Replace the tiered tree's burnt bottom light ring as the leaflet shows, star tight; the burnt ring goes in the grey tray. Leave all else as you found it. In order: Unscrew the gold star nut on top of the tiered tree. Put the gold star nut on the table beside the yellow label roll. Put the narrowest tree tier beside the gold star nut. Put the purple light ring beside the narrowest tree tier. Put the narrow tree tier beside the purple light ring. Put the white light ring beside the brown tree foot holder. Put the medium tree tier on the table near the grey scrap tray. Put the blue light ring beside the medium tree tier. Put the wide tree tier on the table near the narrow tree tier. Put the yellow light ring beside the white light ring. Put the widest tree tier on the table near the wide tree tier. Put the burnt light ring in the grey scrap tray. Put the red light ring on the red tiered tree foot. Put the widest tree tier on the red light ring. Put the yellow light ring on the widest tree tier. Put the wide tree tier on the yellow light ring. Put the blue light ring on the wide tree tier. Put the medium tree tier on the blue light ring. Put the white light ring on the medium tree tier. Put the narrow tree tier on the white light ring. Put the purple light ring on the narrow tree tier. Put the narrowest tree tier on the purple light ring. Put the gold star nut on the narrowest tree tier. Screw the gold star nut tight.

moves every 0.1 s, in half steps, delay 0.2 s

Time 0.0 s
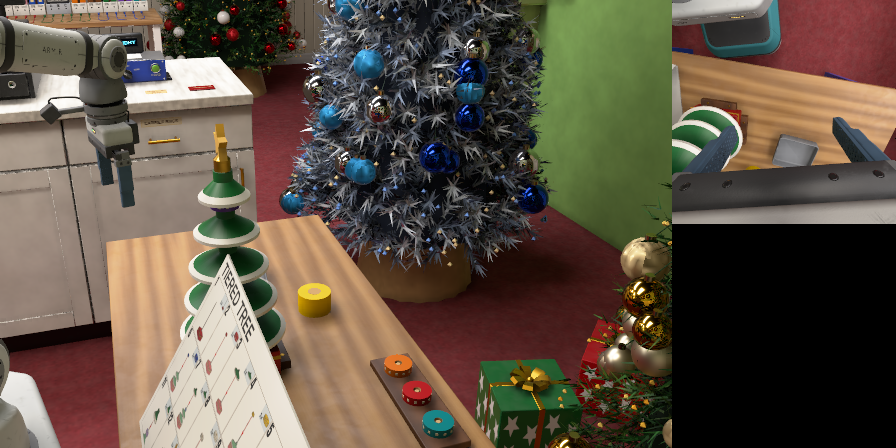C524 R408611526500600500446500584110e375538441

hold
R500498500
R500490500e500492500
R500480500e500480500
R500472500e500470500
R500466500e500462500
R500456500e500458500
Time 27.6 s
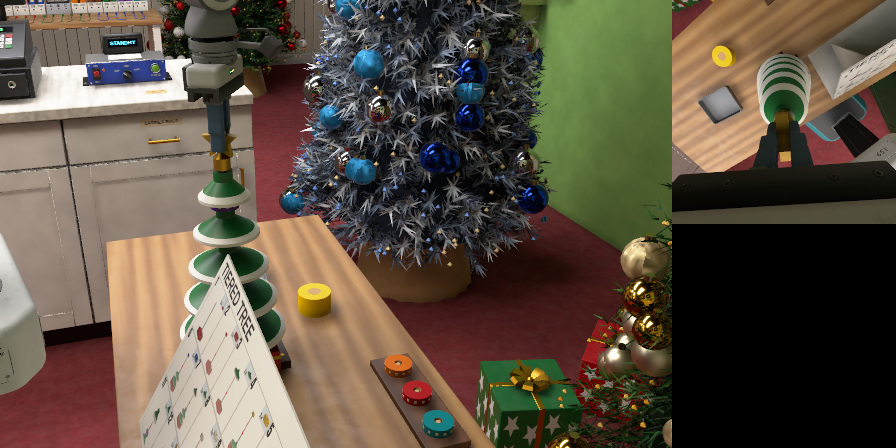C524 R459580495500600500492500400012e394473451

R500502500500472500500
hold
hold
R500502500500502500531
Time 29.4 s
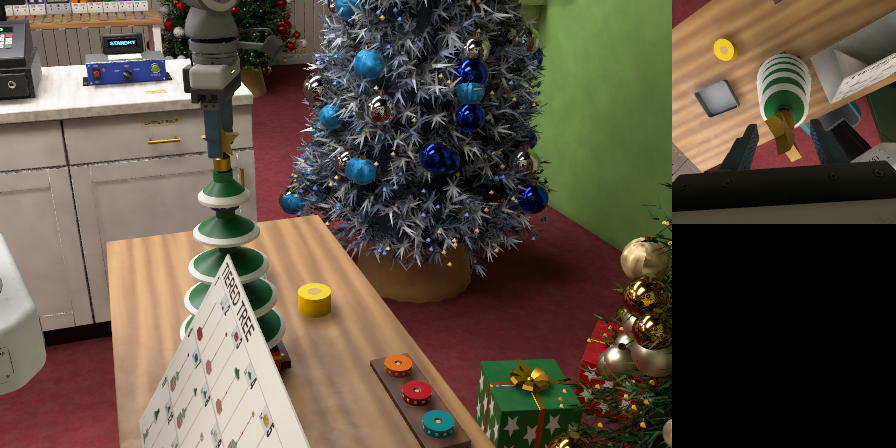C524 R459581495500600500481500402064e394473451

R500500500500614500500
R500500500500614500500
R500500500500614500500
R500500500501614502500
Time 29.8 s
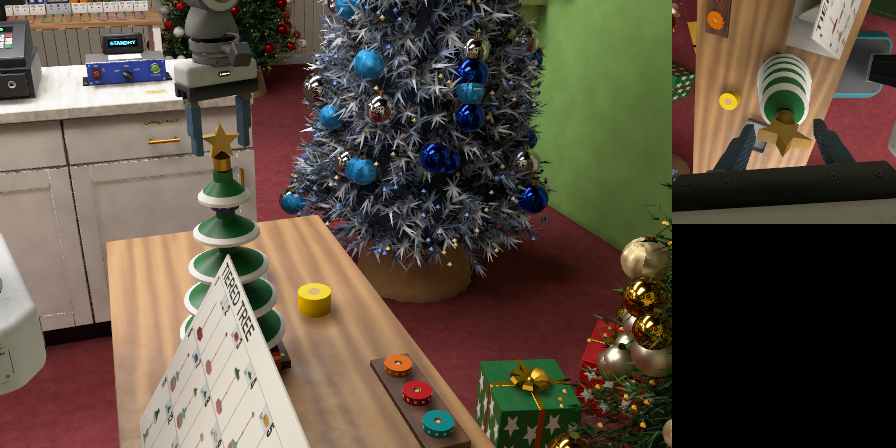C524 R459581495500600500410500456067e394473451

R500500500501614502500
R500500500498614501500
R500500500498612501500
R498500501500612500500
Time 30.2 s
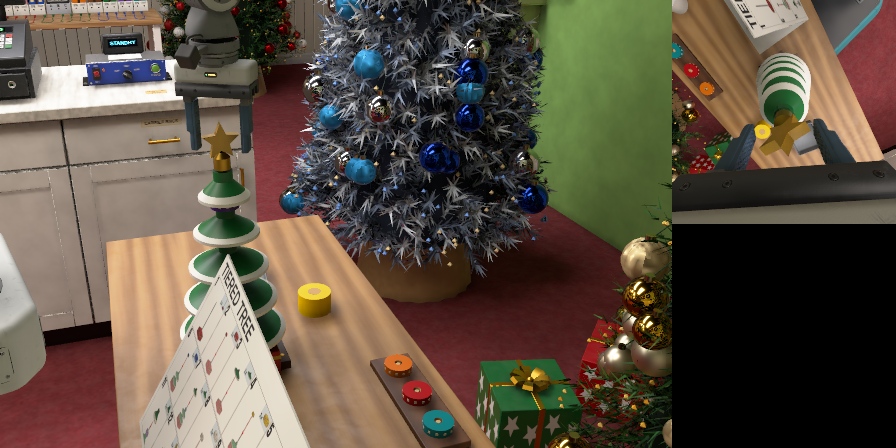C524 R459581495500600500407500536067e394473451

R499498498500614500500
R499498498500614500500
R500500500500614500500
R500500500500614500500
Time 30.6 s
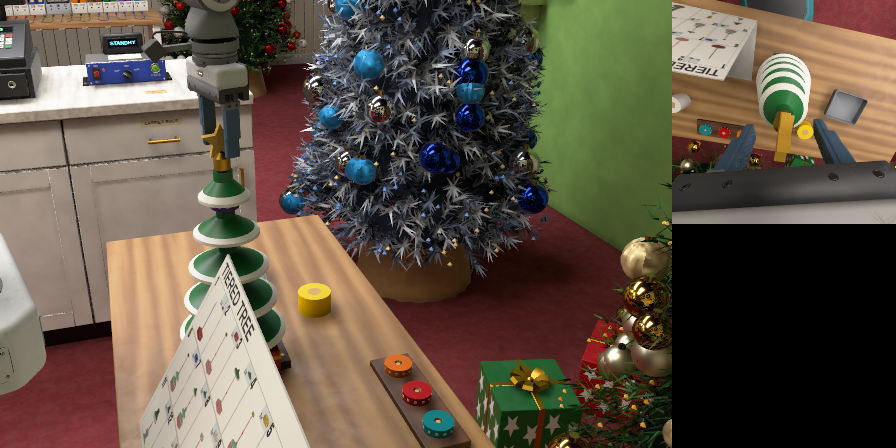C524 R459581495500600500453500588067e394473451

R500500500500614500500
R500500500500614500500
R500500500500614500500
R500500500500614500500
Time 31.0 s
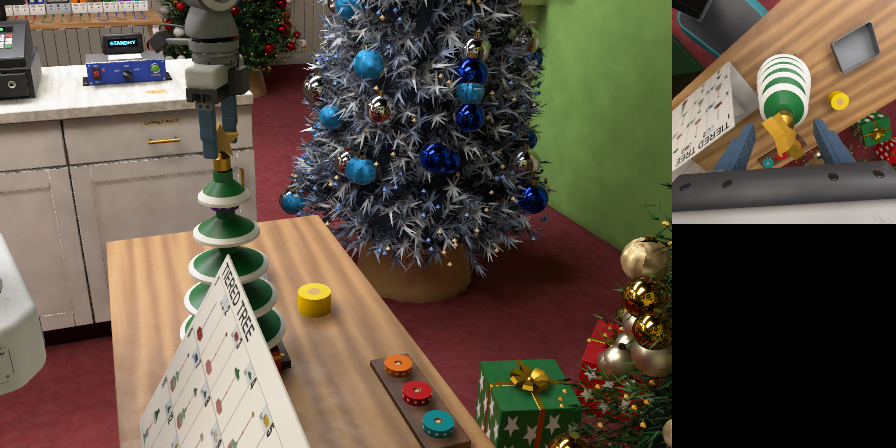C524 R459581495500600500533500595067e394473451

R500500500500614500500
R500500500500614500500
R500500500500614500500
R500498500500612500479
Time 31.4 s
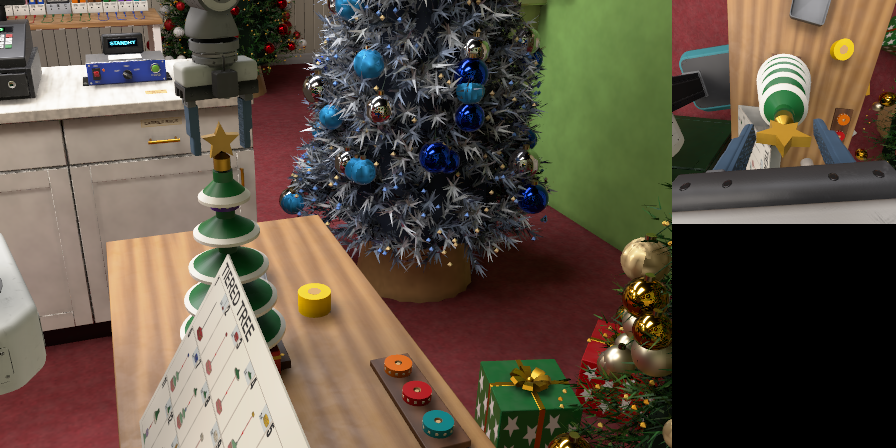C524 R459581495500600500595500531067e394473451

R500498500500612500500
R500500500500606500500
R500500500500570500500
hold
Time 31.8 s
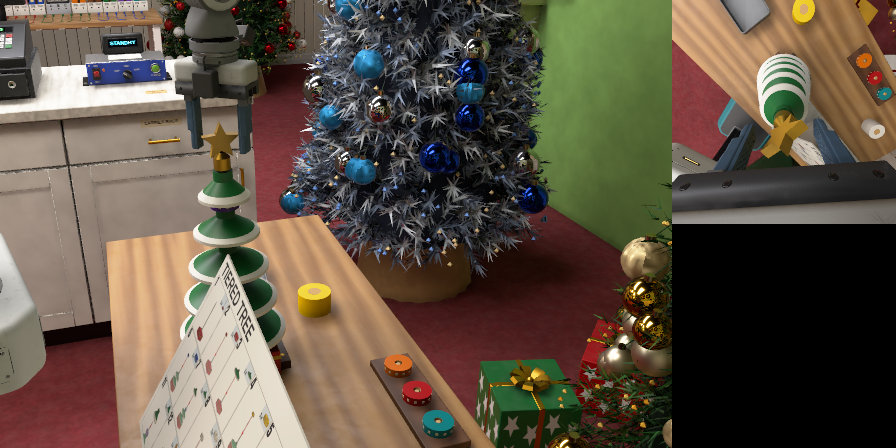C524 R459580495500600500588500452061e394473451

hold
R500500500500500500460
R500500500500500500460
R500500500500500500463
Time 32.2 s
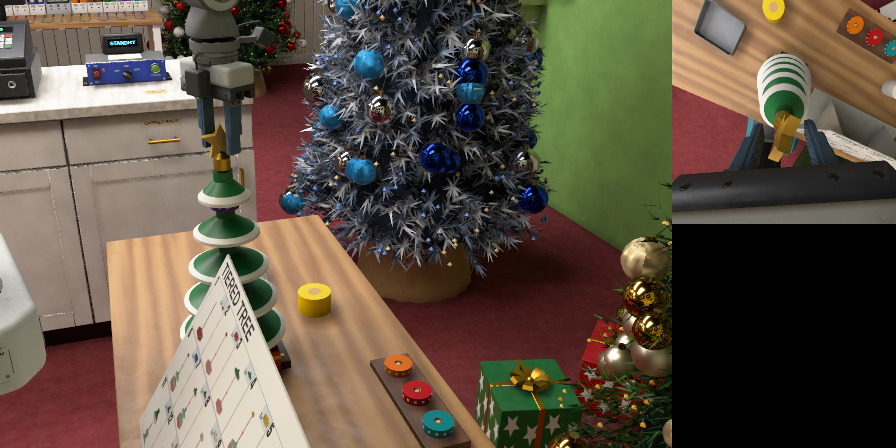C524 R459581495500600500576500435041e394473451

hold
hold
hold
hold
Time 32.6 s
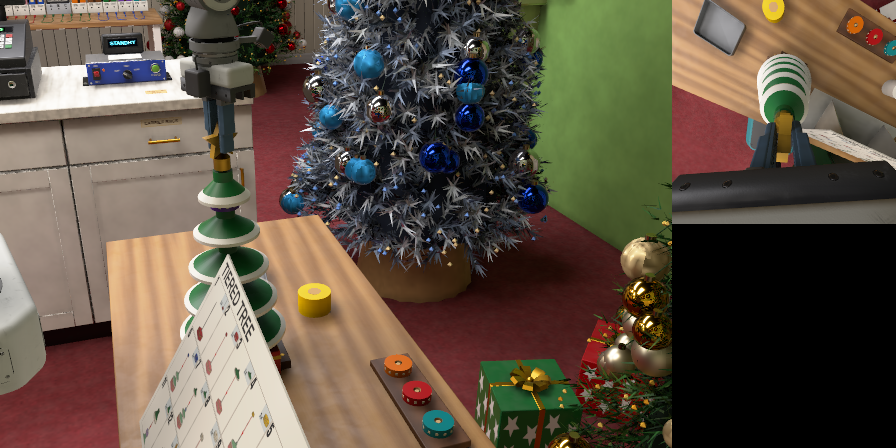C524 R459581495500600500576500435012e394473451

hold
R500500500500454500500
R500500500500408500500
R500500500500388500500
R500500500500386500500
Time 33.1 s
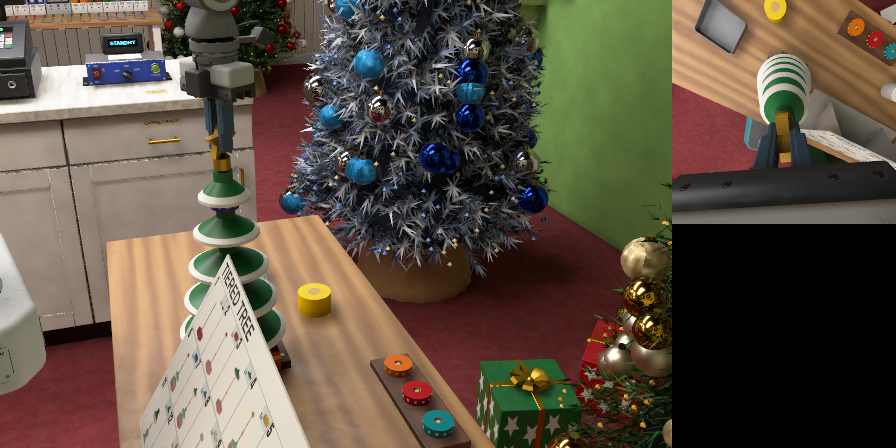C524 R459581495500600500588500452012e394473451

R500500500500386500500
R500500500500386500500
R500500500500386500500
R500500500500386500500
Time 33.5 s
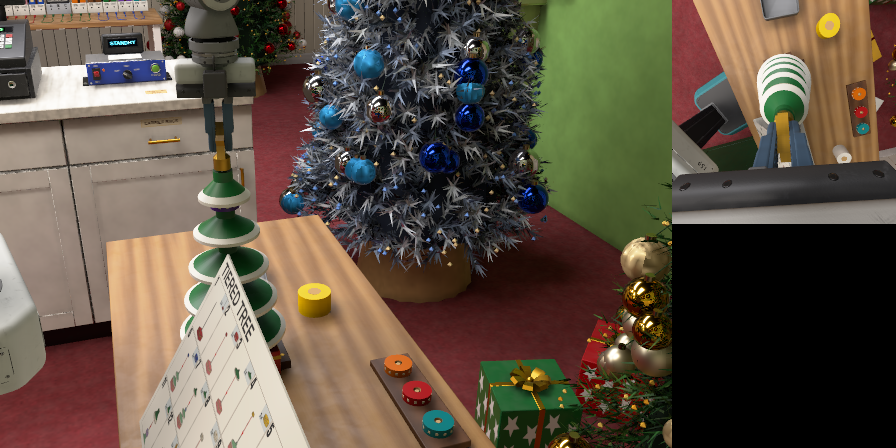C524 R459581495500600500598500522012e394473451

R500500500500386500500
R500500500500386500500
R500500500501386502500
R500500500501386502500
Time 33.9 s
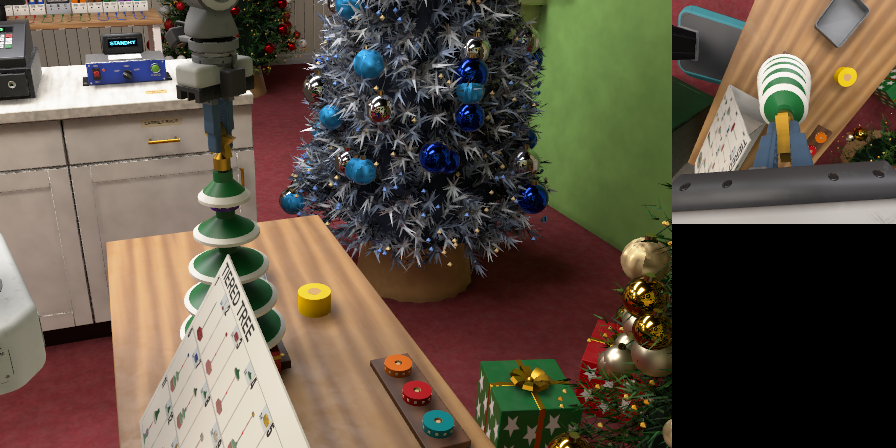C524 R459581495500600500551500586012e393473451

R500500500501386502500
R501500502501386502500
R501500502500386500500
R501500502500386500500
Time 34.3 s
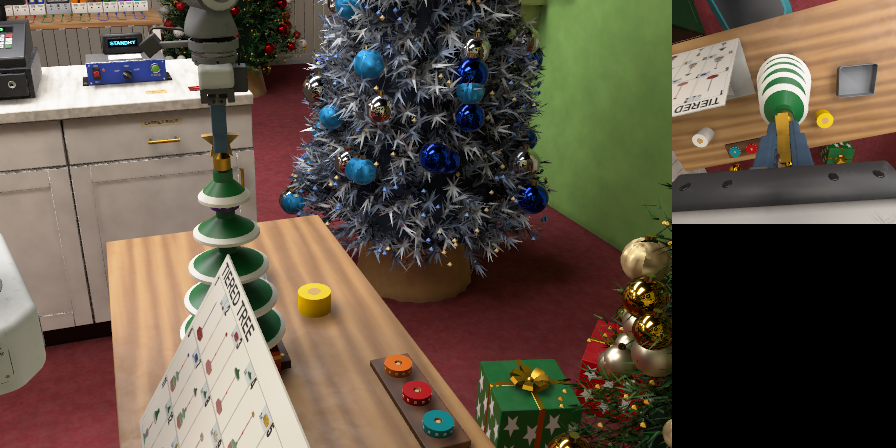C524 R459580495500600500462500592012e393473451

R501500502500388500500
R501500502500388500500
R501500502500386500500
R501502502500386500500
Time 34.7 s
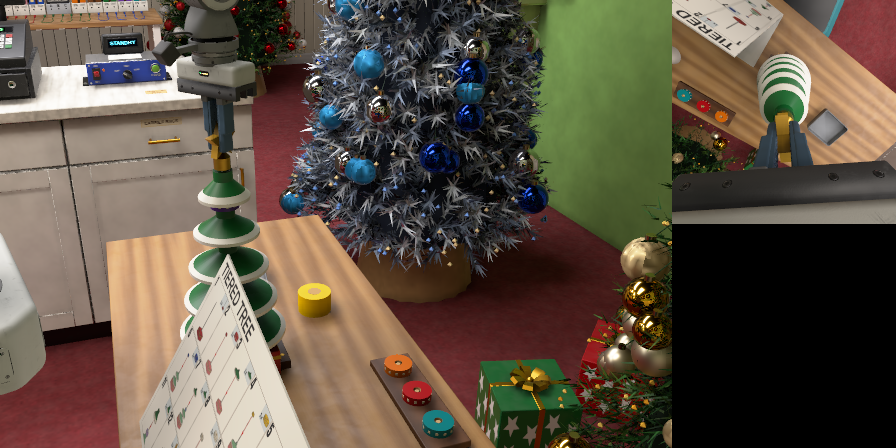C524 R459580495500600500411500545012e394473451

R501502502500386500500
R501502502500386500500
R498502501500386500500
R498502501500386500500
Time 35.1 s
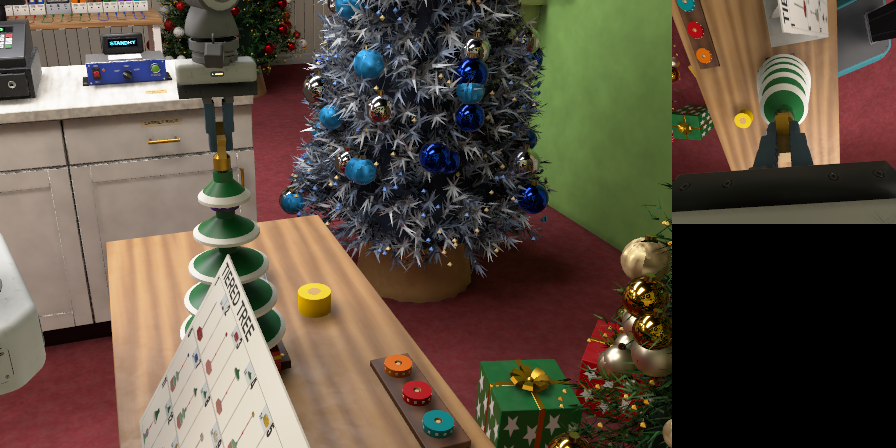C524 R459580495500600500406500465012e394473451

R498502501500386500500
R498502501500386500500
R498502501500386500500
R498502501500394500500
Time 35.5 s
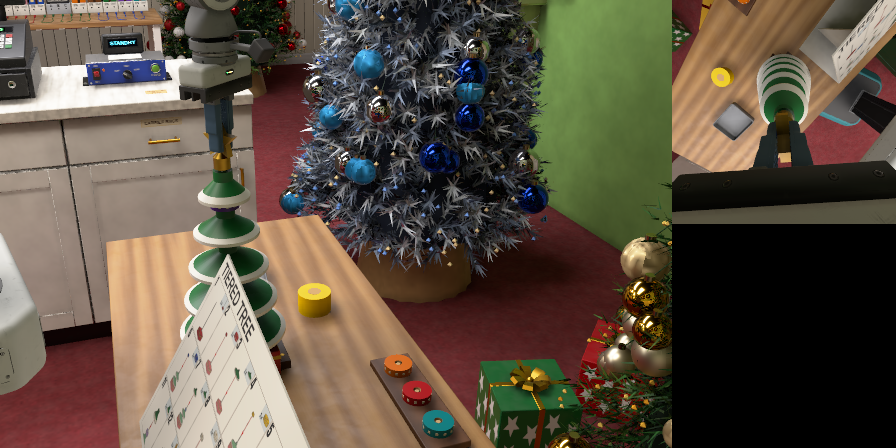C524 R459580495500600500471500404012e394473451

R500502500500432500500
R500502500500472500500
hold
hold
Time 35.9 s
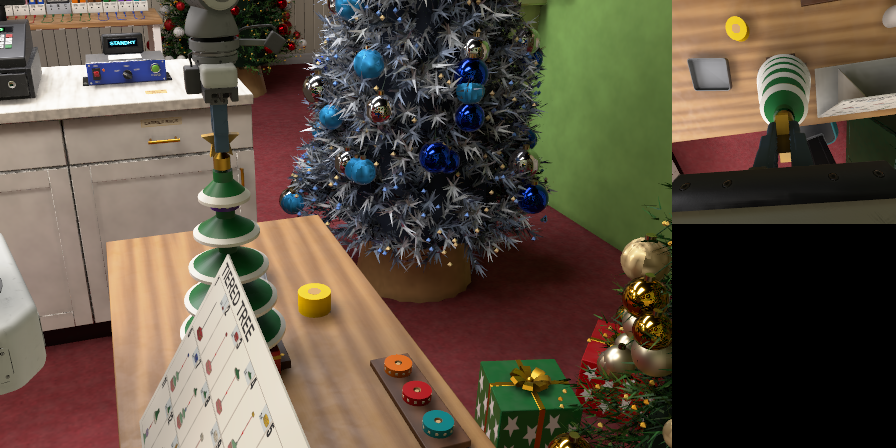C524 R459580495500600500529500404012e394473451

R500502500500502500531
hold
hold
hold
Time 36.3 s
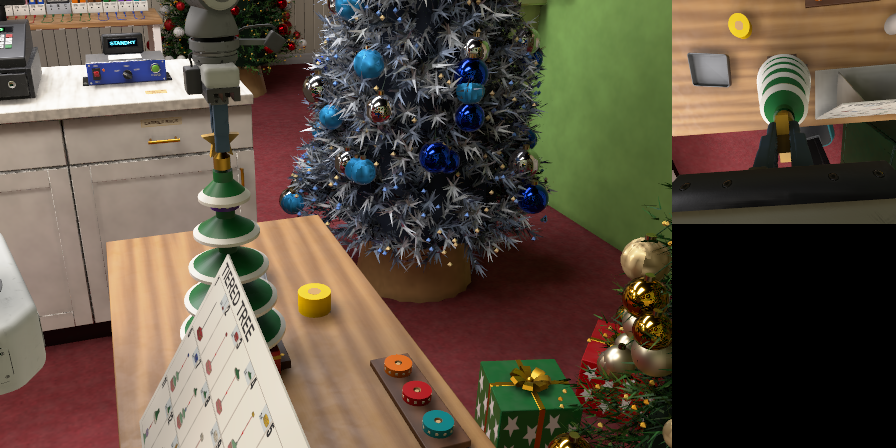C524 R459580495500600500532500405016e394473451

hold
hold
R500500500500506500524
R500500500500542500500
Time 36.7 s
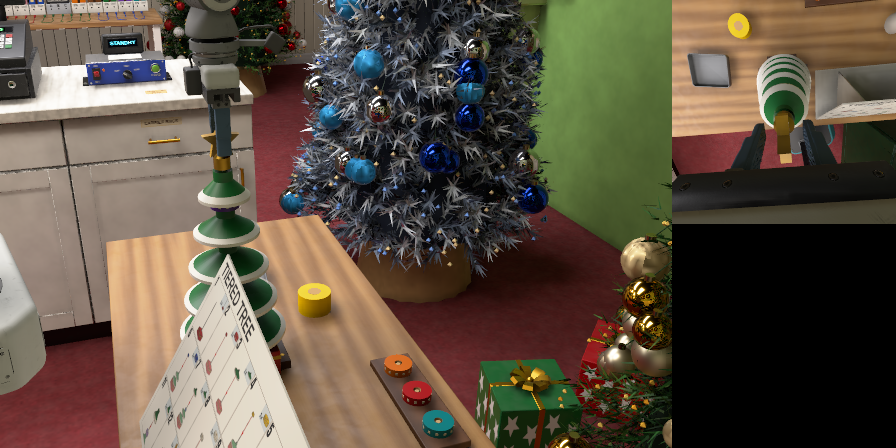C524 R459581495500600500531500405043e394473451

R500500500500580500500
R498498501500600500500
R500498500500602500500
R500500500500602500500
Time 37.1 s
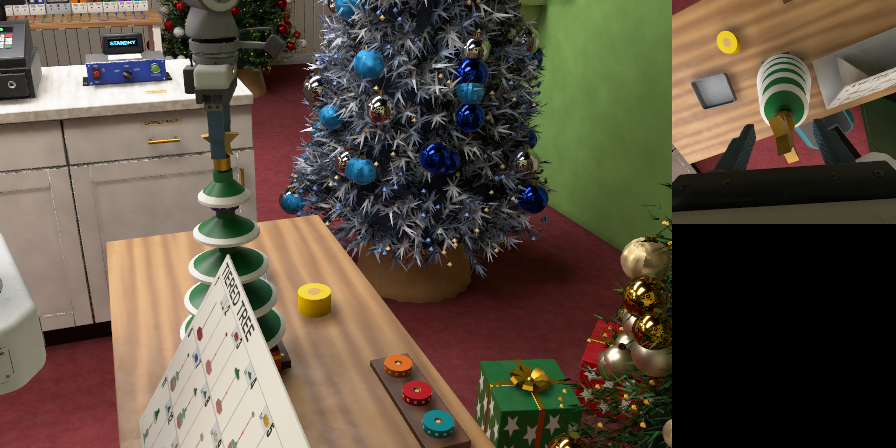C524 R459581495500600500494500400067e394473451

R500500500500604500500
R500500500500604500500
R499500498500604500500
R499500498500604500500
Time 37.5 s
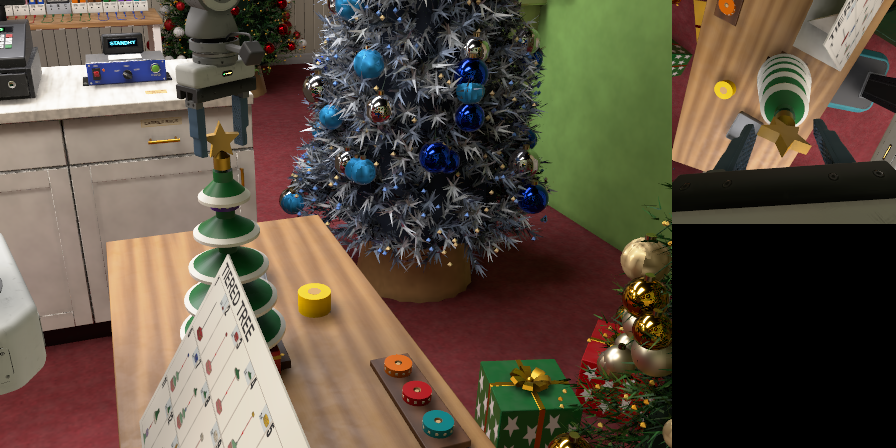C524 R459581495500600500428500431067e394473451

R500500500501604502500
R500500500501604502500
R500500500498604501480
R500500500498602501500
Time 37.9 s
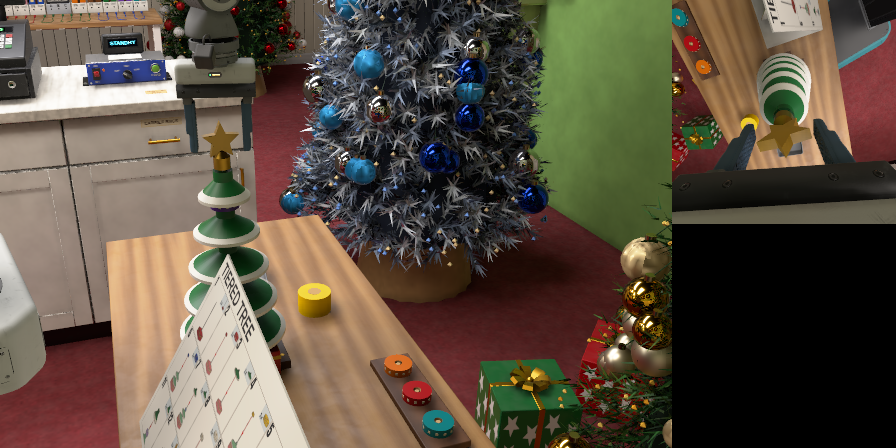C524 R459581495500600501400500498067e394473451

R500500500500596500500
R500500500500562500500
R500498500500524500500
hold
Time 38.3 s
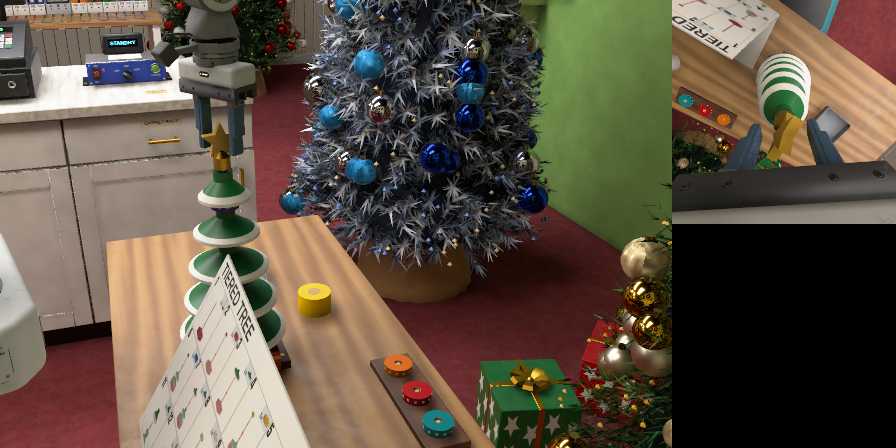C524 R459581495500600500424500565047e394473451

R500500500500500500460
R499500498500500500460
R500500500500500500462
hold
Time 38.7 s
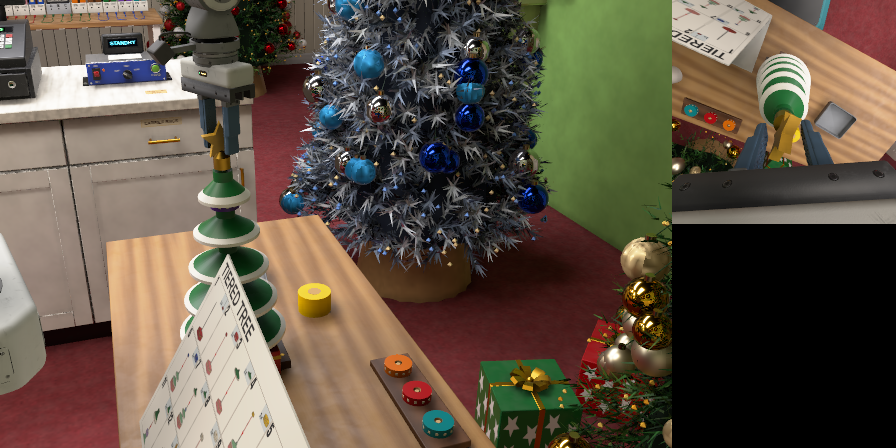C524 R459581495500600500426500567033e394473451

hold
hold
hold
hold
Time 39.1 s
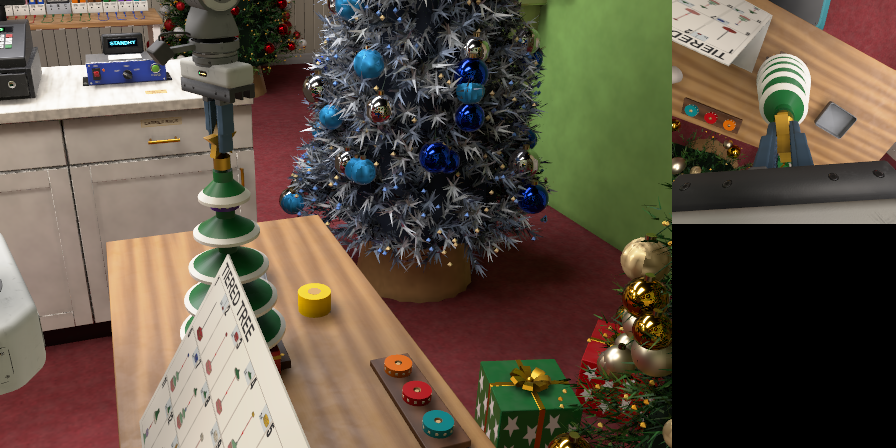C524 R459581495500600500426500567012e394473451

R500496500
R500494500500492500500
R500492500500458500500
R500492500500422500500
R500492500500404500500
R500492500500400500500
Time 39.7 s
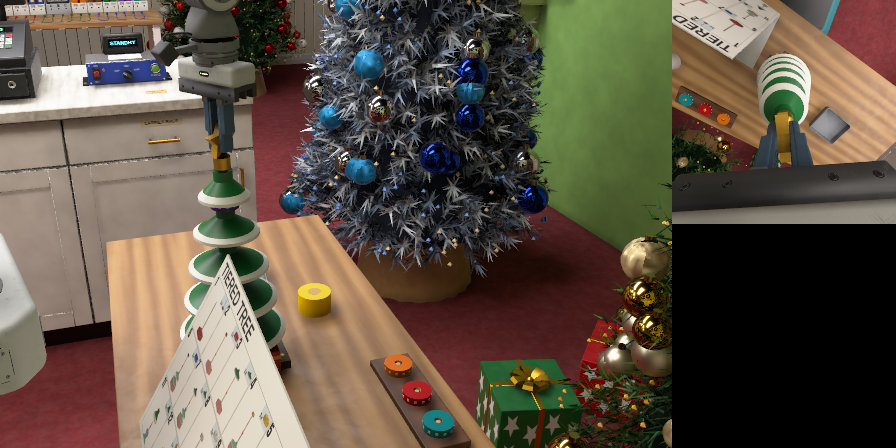C524 R459581495500600500414500551012e394473451

R500492500500398500500
R500492500500398500500
R500494500500398500500
R500494500500398500500
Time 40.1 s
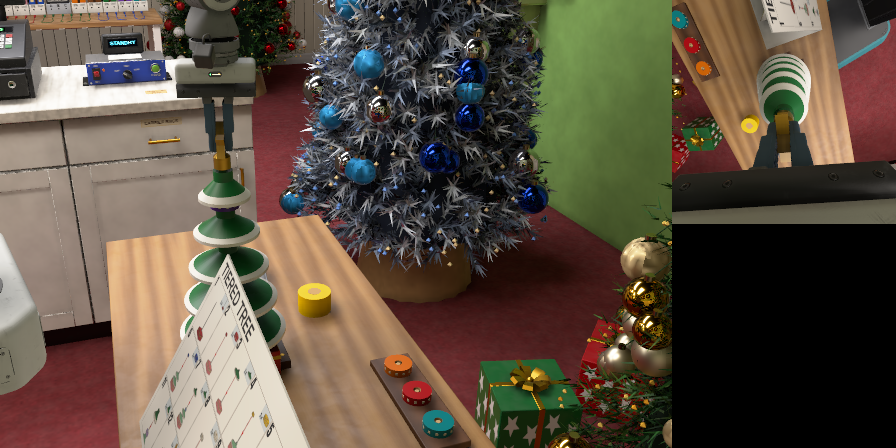C524 R459581495500600500402500481012e394473451

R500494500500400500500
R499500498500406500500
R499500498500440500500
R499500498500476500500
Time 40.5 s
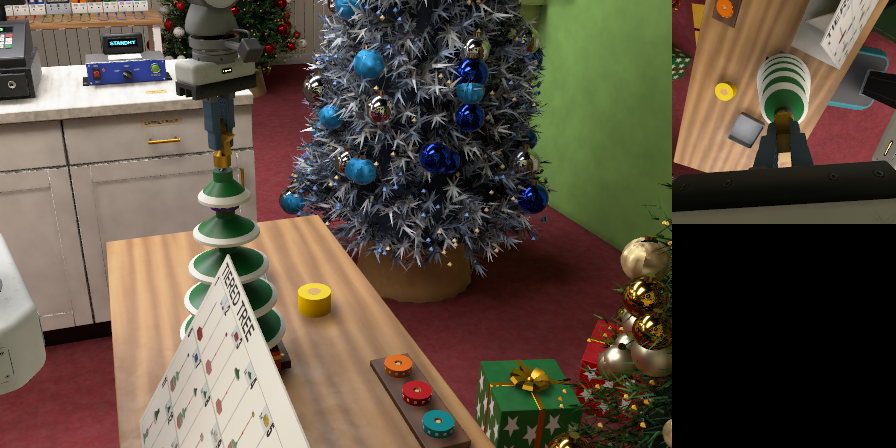C524 R459580495500600500446500416012e393473451

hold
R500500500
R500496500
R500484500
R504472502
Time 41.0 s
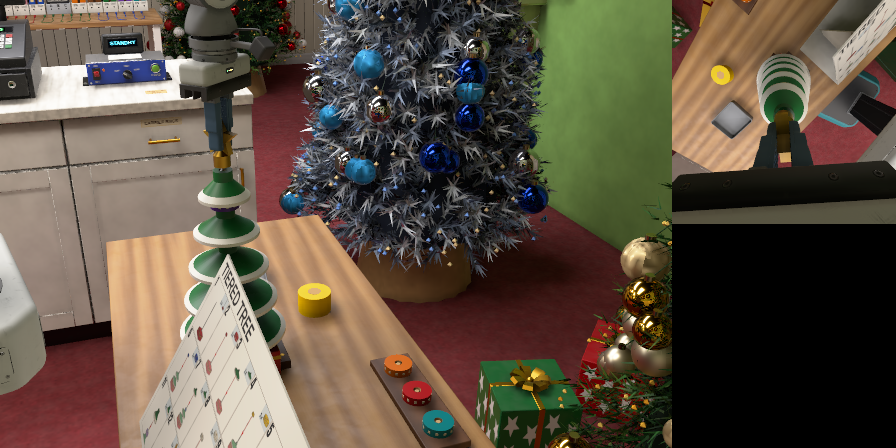C524 R459580495500600500455500411012e393473451

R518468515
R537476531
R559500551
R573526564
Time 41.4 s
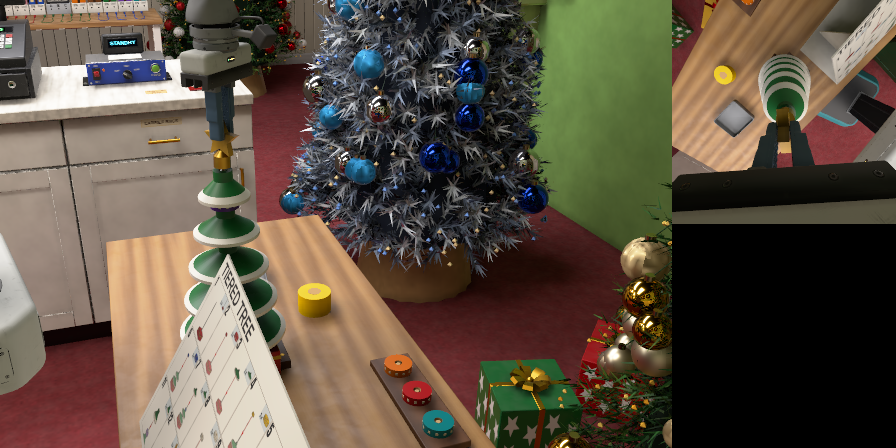C524 R460575496500600500455500411015e393473451

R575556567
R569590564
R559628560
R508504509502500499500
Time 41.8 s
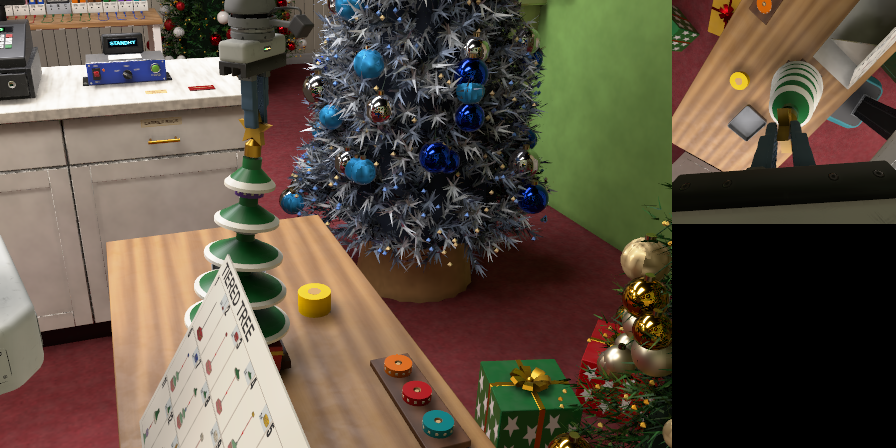C524 R473574505500600498455499411015e405477460

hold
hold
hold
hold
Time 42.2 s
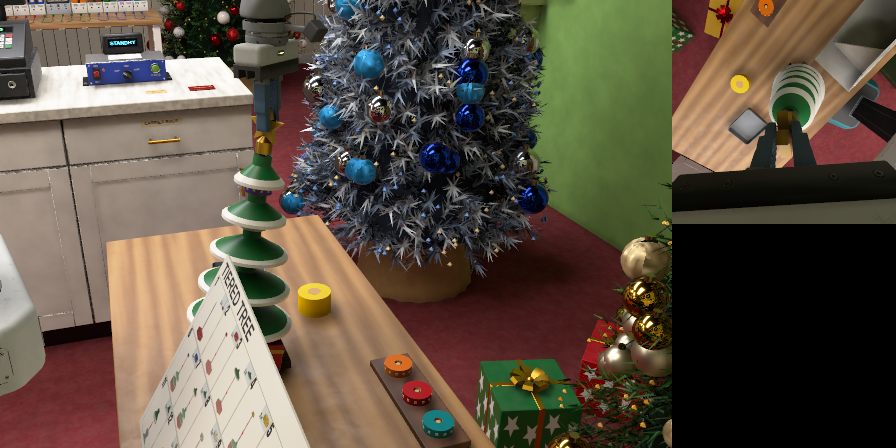C524 R476576507498600495455495411016e408479462

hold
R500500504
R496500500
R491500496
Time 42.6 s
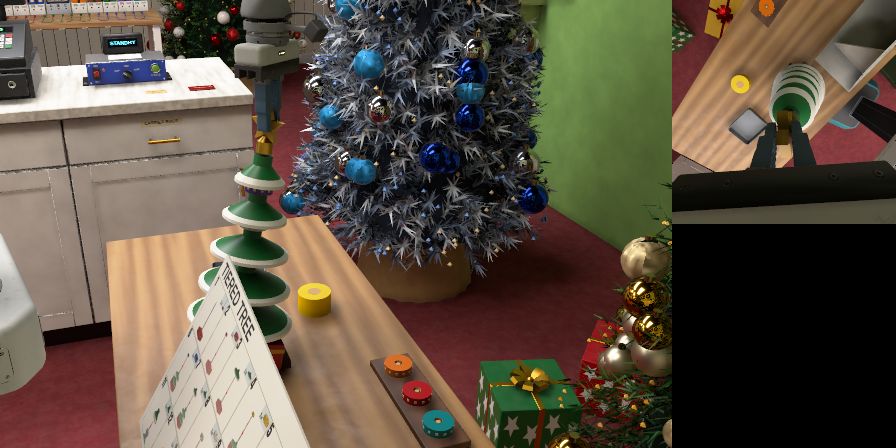C524 R476576507498600495455495411016e408479462

R488500496
R485500495508502498500
R485500495
R484500493508500498500
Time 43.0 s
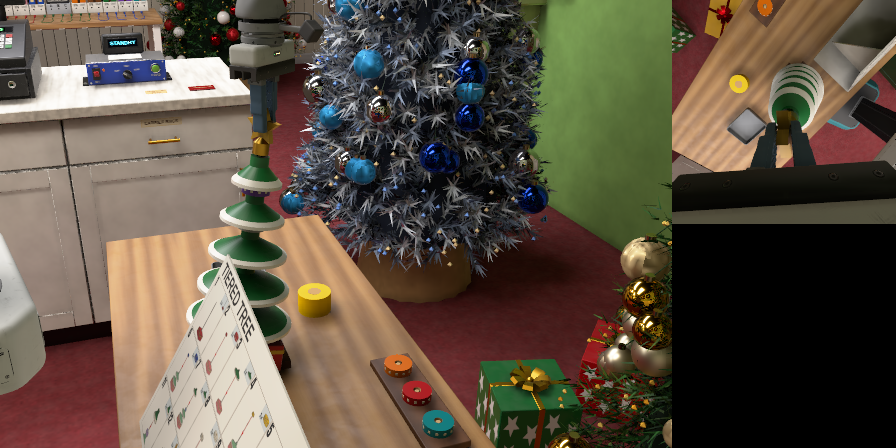C524 R474576505499600495455495411015e405478460

R485500495
R485500495509500499500
R485500495509502499500
R486502497
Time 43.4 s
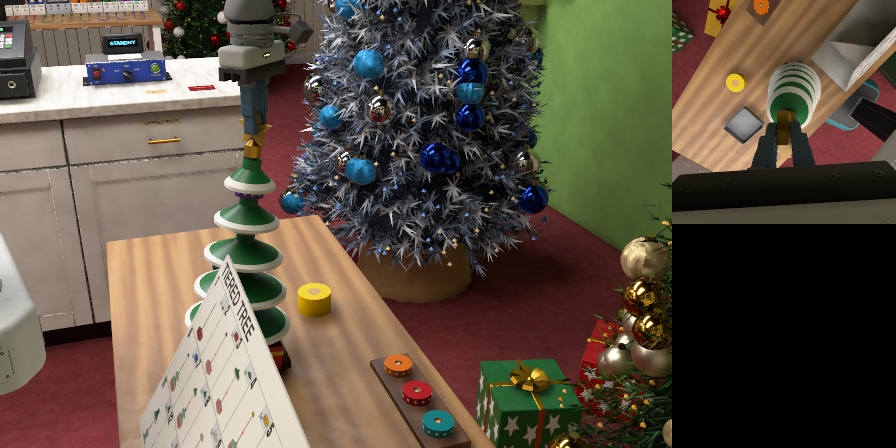C524 R471576503500600496455496411014e403476458

R486500497
R486502497509500499500
R487502498
R489504502
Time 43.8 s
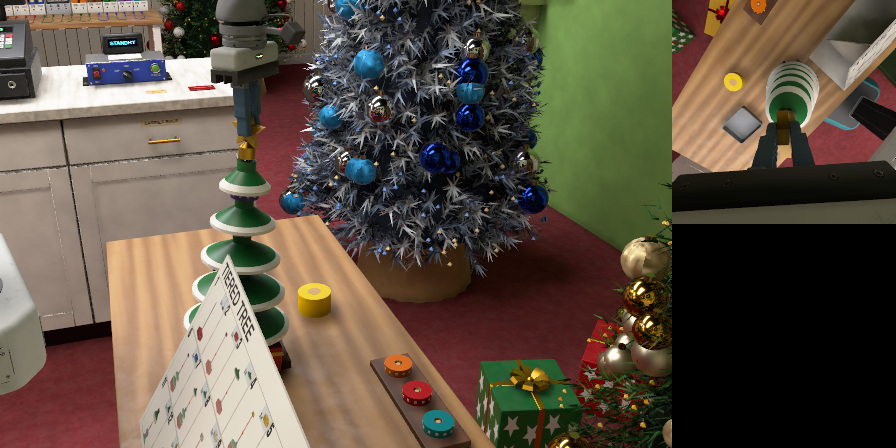C524 R469576501500600497455497411014e400475456

hold
hold
hold
R497500507
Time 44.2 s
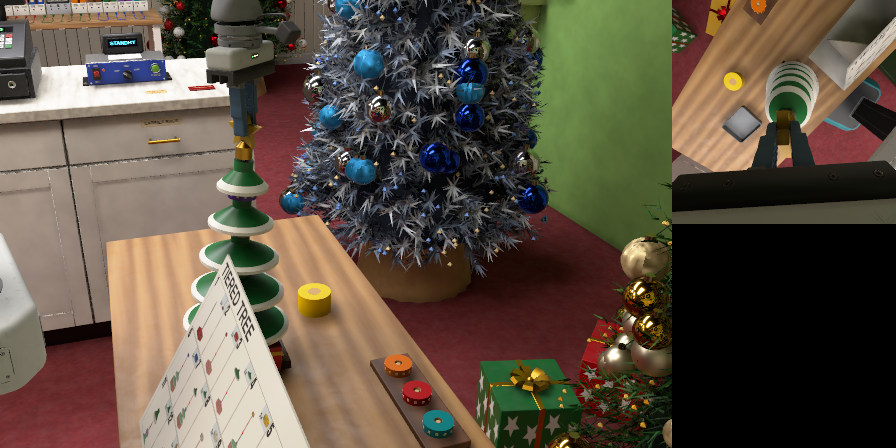C524 R468576501501600498455498411014e399475456

R500496507
R500492507509500499500
R499490505
hold
R499490505509502499500
